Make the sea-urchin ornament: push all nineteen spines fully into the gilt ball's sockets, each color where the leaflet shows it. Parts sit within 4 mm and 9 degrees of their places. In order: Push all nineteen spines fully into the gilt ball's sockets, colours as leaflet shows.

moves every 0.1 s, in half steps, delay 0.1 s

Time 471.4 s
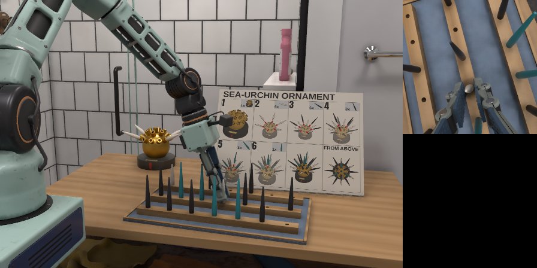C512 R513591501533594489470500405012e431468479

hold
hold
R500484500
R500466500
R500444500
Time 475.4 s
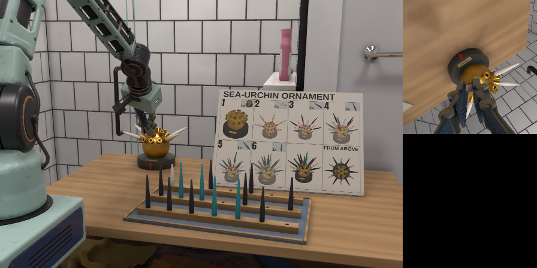C512 R459568571500575566411470535011e421460471

R498514515
hold
hold
hold
R500504506
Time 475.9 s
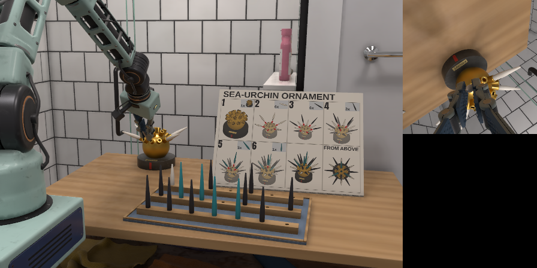C512 R459570574500575567412469535011e421462473

R501510513
R501510513
R501508510
R501504510
R501504510
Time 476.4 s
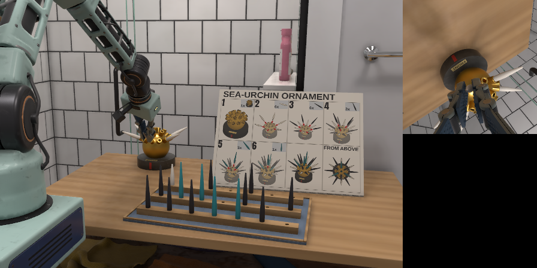C512 R459572577500575566412469535011e421464475

R502506511
R504510513
R503510516
R503508516501500499500
hold
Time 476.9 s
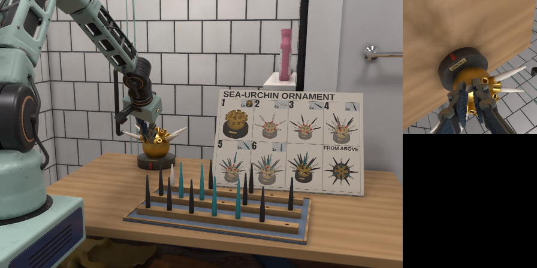C512 R460574580500575566412469535011e422467478

R500502503
hold
hold
R500500503500500500510
R500500503500500500509
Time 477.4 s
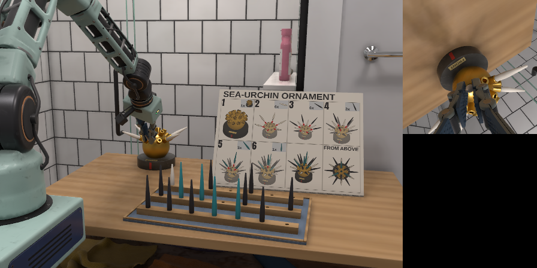C512 R460574581501574567412469535011e422467478

hold
hold
R500494494
R501482483
R500468467501498499506
